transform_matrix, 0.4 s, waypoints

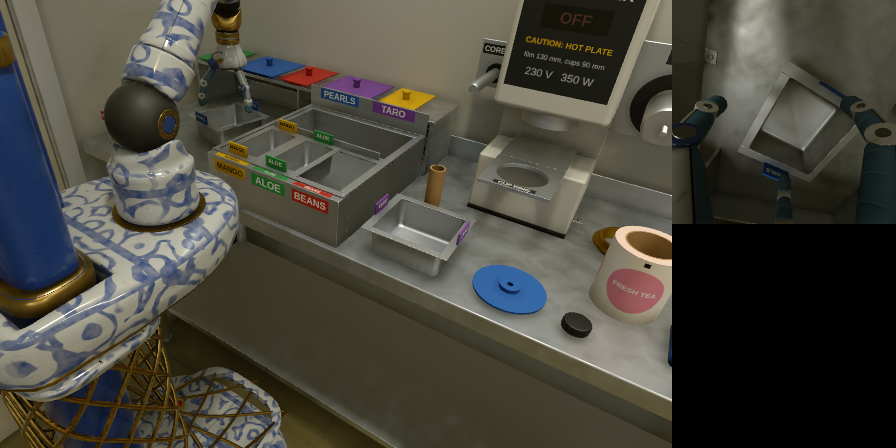R 514 268 985, -3 0 -100, 18 98 -1, 135, tips 0 -76 147, 65 38 147, -65 38 146. Base. Camera -368 -646 1425, 70 44 -56, 56 -83 5
matrix: -0.984 0.175 -0.034 0.514 0.175 0.985 -0.003 0.268 0.033 -0.009 -0.999 0.985; gripper: 0.135; thumb: 0.000 -0.076 0.147; index: 0.065 0.038 0.147; middle: -0.065 0.038 0.146
base: 0.000 0.000 0.000

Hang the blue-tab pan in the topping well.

matrix: -0.981 0.193 -0.010 0.528 0.193 0.981 0.000 0.264 0.010 -0.002 -1.000 0.982; thumb: 0.000 -0.075 0.146; index: 0.066 0.038 0.147; middle: -0.065 0.038 0.147
